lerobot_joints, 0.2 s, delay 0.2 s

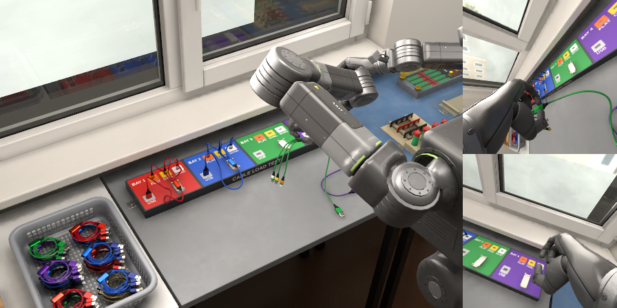R joints 80 45 -81 105 45 -51 78, 578 -102 161, 14 40 -91, 99 -1 14, 5, tips 18 32 107, 18 62 108, 7 43 75, -10 40 66, -22 39 60. L joints 115 15 -121 110 71 -94 101, 459 133 156, -13 44 -89, -96 -29 -1, 2, tips 18 -34 107, 20 -58 108, 7 -45 63, -10 -42 56, -22 -42 51. Torso joints 243. Base. Camera -456 890 1160, 64 -39 -67, -52 -86 0
{"right_j1.pos": 79.8, "right_j2.pos": 44.9, "right_j3.pos": -81.3, "right_j4.pos": 104.6, "right_j5.pos": 44.7, "right_j6.pos": -51.1, "right_j7.pos": 78.2, "right_grip.pos": 5, "right_thumb_x.pos": 17.7, "right_thumb_y.pos": 32.3, "right_thumb_z.pos": 106.5, "right_index_x.pos": 18.2, "right_index_y.pos": 61.9, "right_index_z.pos": 108.1, "right_middle_x.pos": 6.6, "right_middle_y.pos": 43.2, "right_middle_z.pos": 74.6, "right_ring_x.pos": -10.0, "right_ring_y.pos": 40.1, "right_ring_z.pos": 65.8, "right_little_x.pos": -21.6, "right_little_y.pos": 39.2, "right_little_z.pos": 59.8, "left_j1.pos": 115.5, "left_j2.pos": 15.4, "left_j3.pos": -121.1, "left_j4.pos": 109.9, "left_j5.pos": 71.0, "left_j6.pos": -94.4, "left_j7.pos": 101.2, "left_grip.pos": 2, "left_thumb_x.pos": 17.7, "left_thumb_y.pos": -34.0, "left_thumb_z.pos": 106.6, "left_index_x.pos": 19.7, "left_index_y.pos": -57.6, "left_index_z.pos": 108.2, "left_middle_x.pos": 6.6, "left_middle_y.pos": -44.7, "left_middle_z.pos": 63.1, "left_ring_x.pos": -10.3, "left_ring_y.pos": -42.1, "left_ring_z.pos": 56.0, "left_little_x.pos": -22.0, "left_little_y.pos": -42.0, "left_little_z.pos": 51.2, "t1.pos": 243.2, "forward.pos": 0.0, "left.pos": 0.0, "turn_left.pos": 0.0}

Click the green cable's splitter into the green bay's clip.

{"right_j1.pos": 79.9, "right_j2.pos": 44.9, "right_j3.pos": -81.3, "right_j4.pos": 104.6, "right_j5.pos": 44.8, "right_j6.pos": -51.2, "right_j7.pos": 78.2, "right_grip.pos": 5, "right_thumb_x.pos": 17.6, "right_thumb_y.pos": 32.2, "right_thumb_z.pos": 106.6, "right_index_x.pos": 18.2, "right_index_y.pos": 62.0, "right_index_z.pos": 108.2, "right_middle_x.pos": 6.6, "right_middle_y.pos": 43.2, "right_middle_z.pos": 74.7, "right_ring_x.pos": -10.0, "right_ring_y.pos": 40.1, "right_ring_z.pos": 65.9, "right_little_x.pos": -21.4, "right_little_y.pos": 39.2, "right_little_z.pos": 59.9, "left_j1.pos": 118.2, "left_j2.pos": 14.7, "left_j3.pos": -123.9, "left_j4.pos": 116.4, "left_j5.pos": 60.5, "left_j6.pos": -87.7, "left_j7.pos": 84.7, "left_grip.pos": 0, "left_thumb_x.pos": 18.6, "left_thumb_y.pos": -41.3, "left_thumb_z.pos": 103.0, "left_index_x.pos": 20.0, "left_index_y.pos": -50.8, "left_index_z.pos": 104.1, "left_middle_x.pos": 6.6, "left_middle_y.pos": -44.2, "left_middle_z.pos": 63.6, "left_ring_x.pos": -10.6, "left_ring_y.pos": -42.4, "left_ring_z.pos": 55.8, "left_little_x.pos": -21.6, "left_little_y.pos": -42.0, "left_little_z.pos": 51.0, "t1.pos": 242.7, "forward.pos": 0.0, "left.pos": 0.0, "turn_left.pos": 0.0}
